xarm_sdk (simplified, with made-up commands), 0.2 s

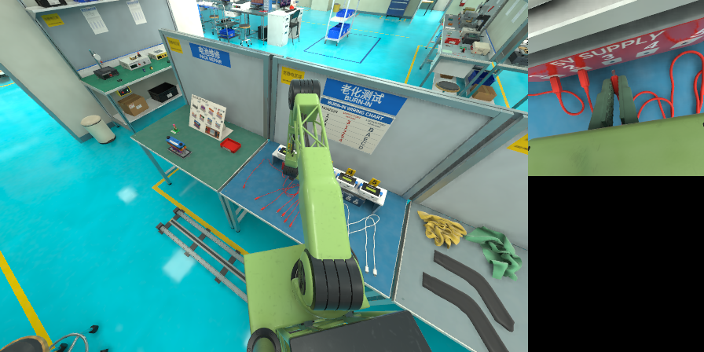R 776 -195 28, 36 -34 -87, -68 -73 0, 10. Base. Head -10 52. Camera 14 182 1088, 61 -11 -79, -17 -99 0
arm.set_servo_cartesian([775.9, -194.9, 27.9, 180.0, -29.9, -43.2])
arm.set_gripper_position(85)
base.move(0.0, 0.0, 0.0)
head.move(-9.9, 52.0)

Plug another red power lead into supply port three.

arm.set_servo_cartesian([778.4, -198.5, 27.9, 180.0, -29.9, -43.2])
arm.set_gripper_position(0)
